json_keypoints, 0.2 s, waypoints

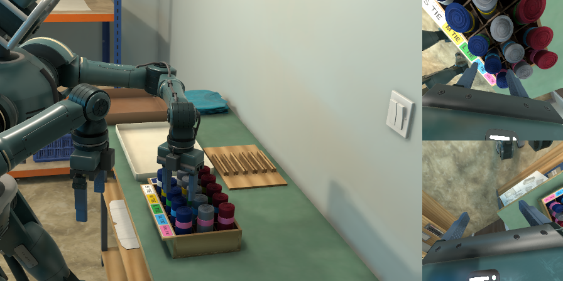R 329 -297 281, 0 0 -100, 0 100 0, 110. L 456 39 140, 1 0 -100, 92 -38 1, 63. Base. Camera 669 -1400 921, -9 91 -40, 99 12 6
{"right": {"points": [329.3, -297.4, 400.6, 329.3, -362.3, 280.6, 329.3, -232.3, 280.7]}, "left": {"points": [455.2, 39.6, 260.1, 494.3, 23.2, 140.4, 417.8, 55.0, 139.8]}, "base": [0.0, 0.0, 0.000]}

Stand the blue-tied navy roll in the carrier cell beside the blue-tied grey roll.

{"right": {"points": [329.3, -297.2, 401.9, 329.2, -362.1, 281.8, 329.2, -232.1, 281.9]}, "left": {"points": [437.0, 27.2, 310.1, 492.1, 4.0, 190.4, 382.8, 49.4, 189.8]}, "base": [0.0, -0.3, 0.001]}
